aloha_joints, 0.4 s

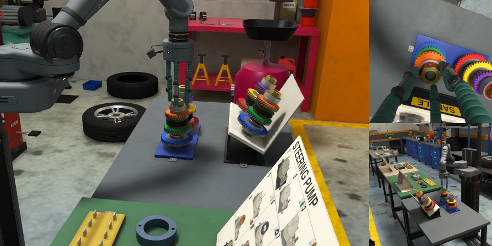R joints 33 -70 39 94 -14 54 -26, 516 153 151, 0 0 -100, -75 66 0, 49. Torso joints 823. Base. Camera 438 -1122 583, 7 92 -38, 100 -7 2
[0.582, -1.218, 0.683, 1.645, -0.250, 0.943, -0.459, 0.38, 0.823, 0.000, 0.000, 0.000]

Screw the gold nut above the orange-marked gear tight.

[0.564, -1.196, 0.674, 1.664, -0.245, 0.930, -1.256, 0.38, 0.823, 0.000, 0.000, 0.000]
